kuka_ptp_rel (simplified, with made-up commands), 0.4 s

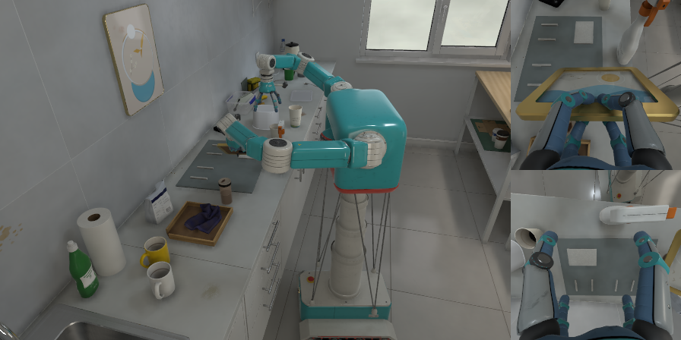R joints 85 81 -57 113 110 -103 20, 391 -323 1171, 0 0 -100, 82 57 0, 126, tips 0 -73 123, 73 0 123, 0 72 123, -73 0 123. L joints 91 37 -75 76 -54 63 -95, 506 -13 1113, -11 -63 -77, -79 -41 46, 9, tips 0 12 121, 12 0 121, 0 -10 121, -10 0 121. Torso joints 498. Base. Camera 344 1374 1852, 6 -85 -53, -100 -4 -5

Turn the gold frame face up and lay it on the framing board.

R: PTP_REL {A1 -0.03, A2 -0.05, A3 -0.03, A4 -0.11, A5 -0.04, A6 0.00, A7 -0.07}
L: PTP_REL {A1 1.37, A2 -1.39, A3 -2.36, A4 2.95, A5 -4.47, A6 -11.34, A7 12.28}
L: GRIP(0.0)
